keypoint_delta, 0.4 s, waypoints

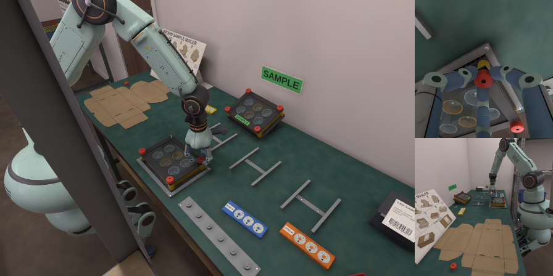R -47 626 611, 1 100 0, -32 0 -95, 20, tips 0 -18 147, 15 8 146, -17 8 146. Base. Camera 694, -2 65 76, 100 4 0

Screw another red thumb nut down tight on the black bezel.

R500500499510500471488500529t500511495i489494494m511494494 B500500500
